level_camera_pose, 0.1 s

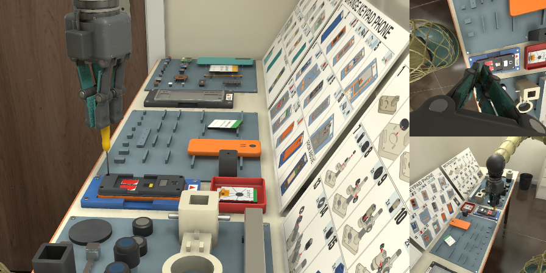R -152 279 748, -1 100 0, 84 1 -54, 6. Base. Camera 404, 0 39 92, 100 0 0
R462570437499600500584501446006 B500500500

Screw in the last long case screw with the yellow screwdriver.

R462569437499600500599501487000
